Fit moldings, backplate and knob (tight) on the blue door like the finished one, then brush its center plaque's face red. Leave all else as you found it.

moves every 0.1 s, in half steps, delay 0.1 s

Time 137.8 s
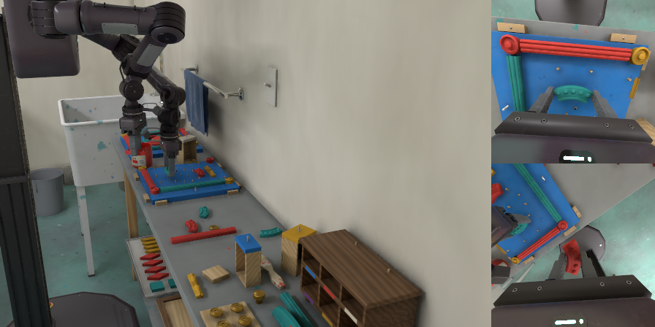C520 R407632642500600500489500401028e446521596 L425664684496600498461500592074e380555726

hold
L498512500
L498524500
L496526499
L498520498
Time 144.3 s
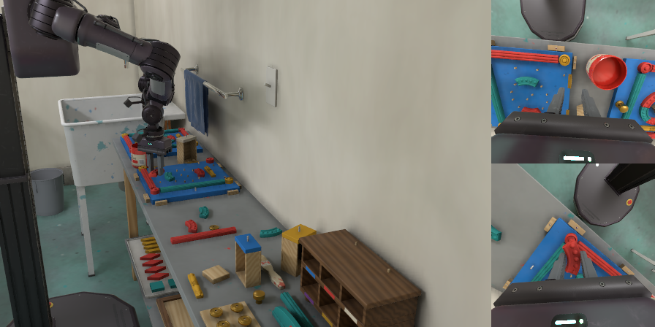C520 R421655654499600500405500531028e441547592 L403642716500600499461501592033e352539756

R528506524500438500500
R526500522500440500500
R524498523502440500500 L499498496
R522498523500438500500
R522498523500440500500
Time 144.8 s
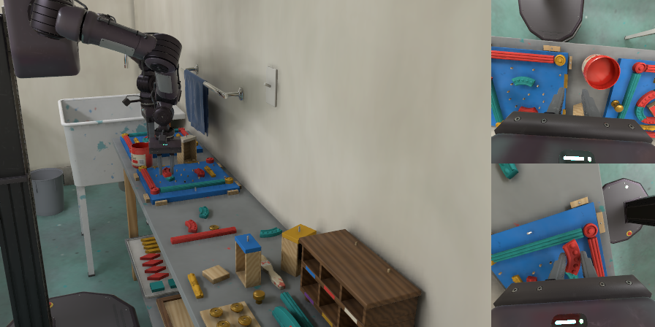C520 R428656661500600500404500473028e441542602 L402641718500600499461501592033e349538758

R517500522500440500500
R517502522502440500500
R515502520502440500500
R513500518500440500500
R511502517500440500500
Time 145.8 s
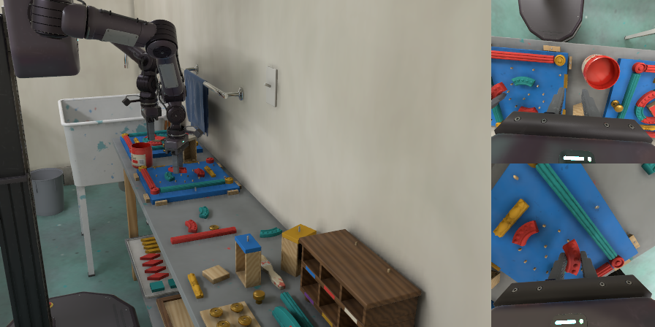C520 R436659673500600499482499402028e436535621 L402641718500600499461501592033e349538758

R500530500
hold
hold
hold
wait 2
R499498494
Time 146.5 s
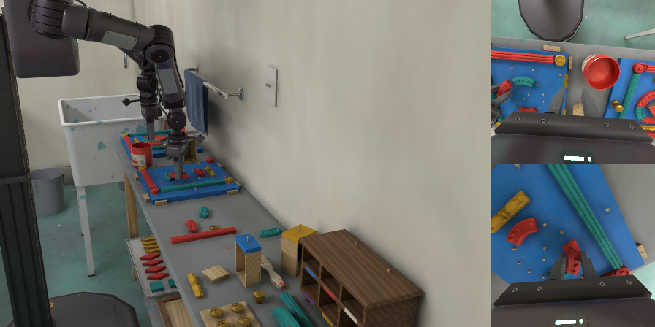C520 R436664674500600500488500401028e433539623 L402641718500600499461501592033e349538758

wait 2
R499498496
hold
R499500496
R502502498
R504504497500498500500
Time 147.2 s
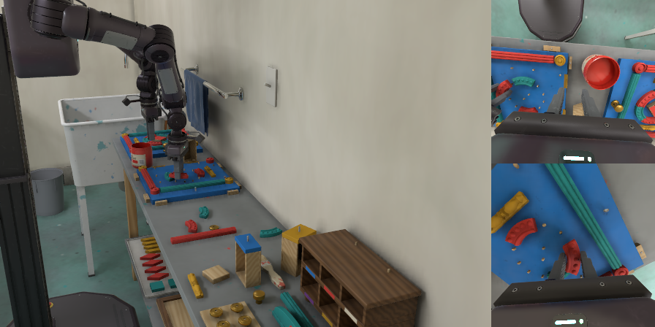C520 R437665673500600500488500401028e433539623 L402641718500600499461501592033e349538758

R501510496
R497516496
R498512500
R501506504
R500504502
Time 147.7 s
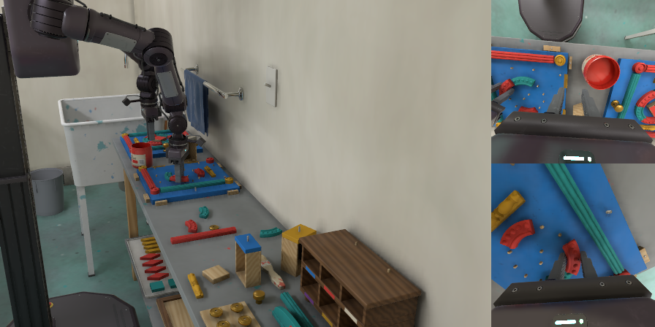C520 R437668673500600500489500401028e432541624 L402641718500600499461501592033e349538758

R498504500
R498510498500500500500 L499500496
R498516498
R498516498
hold
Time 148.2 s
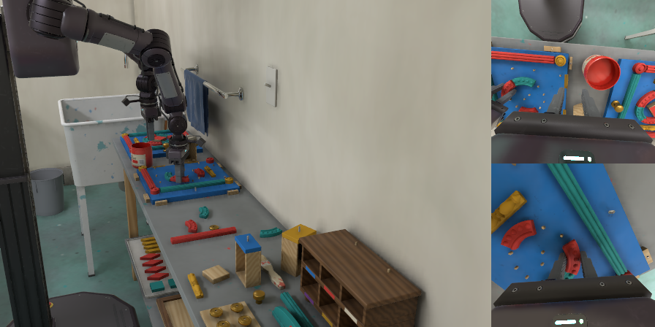C520 R437669674500600500489500401028e430543625 L402641717500600499461501592033e349538757

hold
hold
R497498496
hold
hold
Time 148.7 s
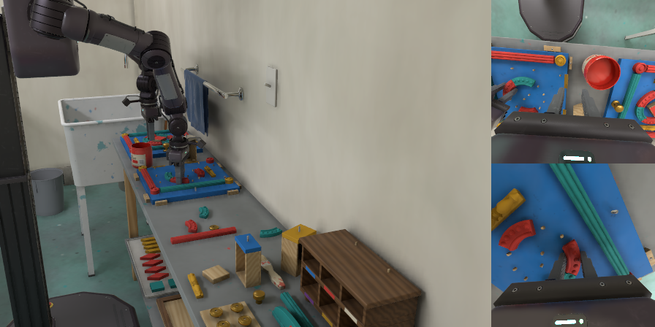C520 R437670674500600500489500401028e430543625 L402641717500600499461501592033e349538758

hold
R499498496500500500510
R499498496500500500506
hold
hold
hold
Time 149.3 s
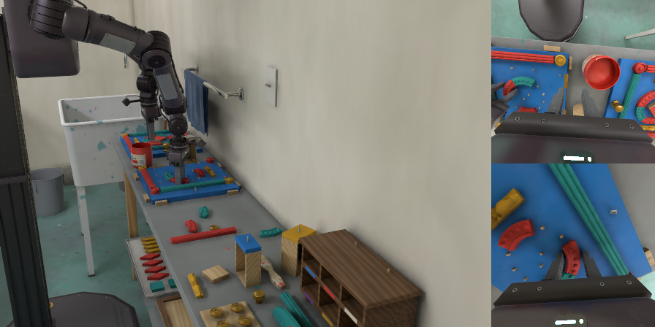C520 R437670674500600500489500401038e430543625 L402641717500600499461501592033e349538758

R498498498
R498496498
R498474498500502500500
R499444496500506500529
R499426490500524500500
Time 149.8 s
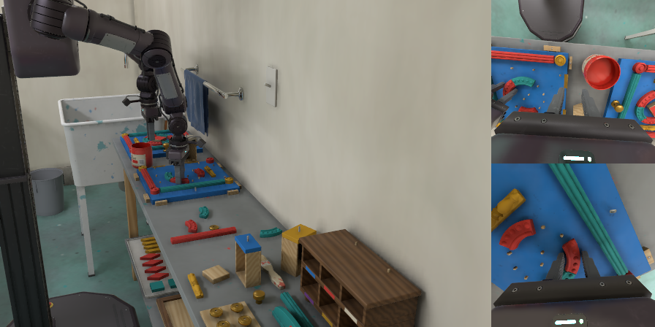C520 R437666674500600500488499401034e433538624 L402641717500600499461501592033e349538758

R497422482500548500500
R495426479500560500500
R494434477500564500500
R495438479500564500500
R495436479500564500500
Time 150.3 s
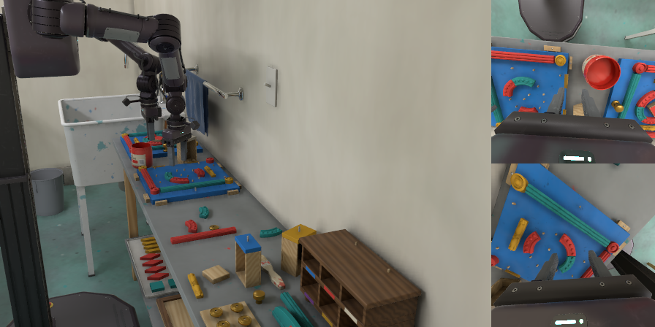C520 R436646670500600500443500418063e442528611 L402641717500600499461501592033e349538758

R495436479498564500500
R495438479498564500500
R494448477500564500500
R494456475500564500500
R494470473500564500500
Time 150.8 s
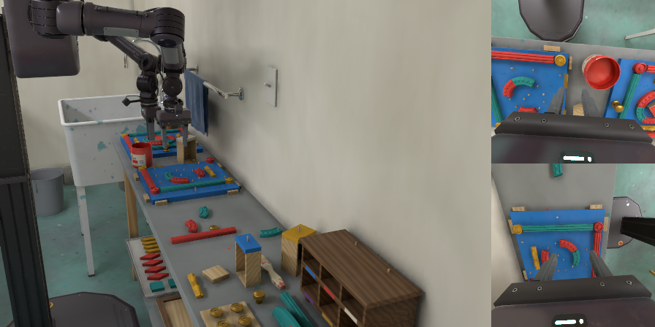C520 R435630664500600500406500466063e445524600 L402641717500600499461501592033e349538758

R494484471500564500500
R491492467500564500500
R491494469500564500500
R491494469498564500500
R491492469498564500500
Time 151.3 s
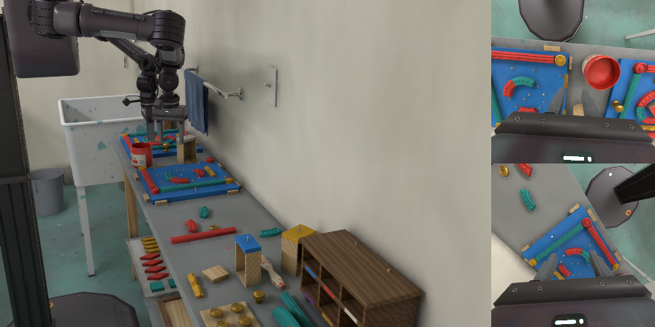C520 R434626657500600500403500526063e446527590 L402641717500600499461501592033e349538758

R492490471500564500500
R494490473500562500500
R494490477500552500500e499500482
R495492481500540500500e501490490
R496494488500524500500e501490496
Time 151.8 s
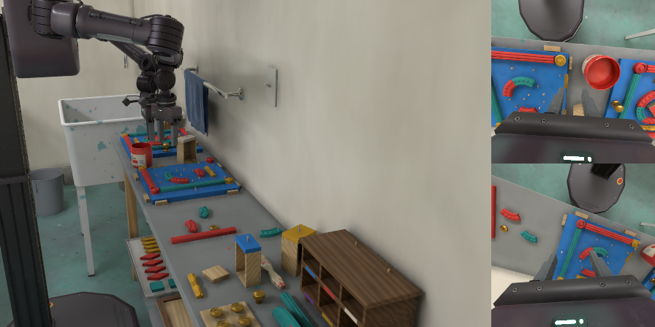C520 R432624650499600500429500570063e446528584 L402641717500600499461501592033e349538758

hold
hold
hold
hold
L498498498 B500497500
B500489500
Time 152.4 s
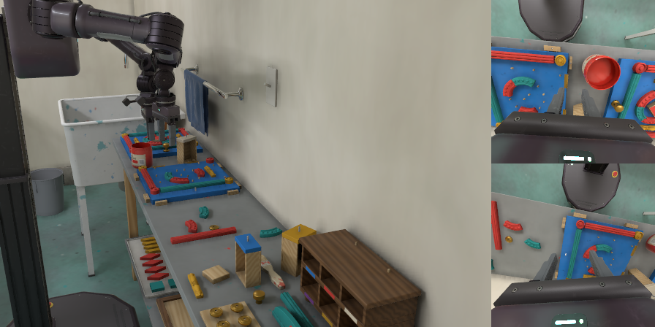C520 R432624649499600500437500577063e446527583 L402641717500600499461501592033e349538758

B500479500
B499471500
B499463500
B500455500
B500449501
